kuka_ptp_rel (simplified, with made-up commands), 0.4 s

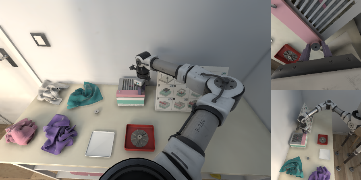R joints 48 98 -99 94 -82 80 164, 779 -17 135, -1 1 -100, 88 -48 -1, 38. Torso joints 669. Base. Head 2 46. Camera 251 3 682, 70 3 -72, 4 -100 0

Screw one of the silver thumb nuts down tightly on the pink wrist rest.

PTP_REL {A1 -0.02, A2 -1.15, A3 1.09, A4 -0.14, A5 -1.17, A6 1.46, A7 -41.89}
